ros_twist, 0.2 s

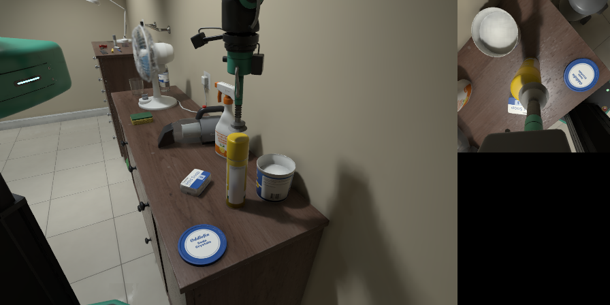R 388 377 246, 0 2 -100, 9 -100 -2, 40. Camera 525 -135 497, -25 82 -52, 95 30 2

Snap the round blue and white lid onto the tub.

twist: {linear: {x: -0.025, y: -0.158, z: -0.047}, angular: {x: 0.12, y: -0.03, z: 0.64}}
gripper: {position: 0.040}
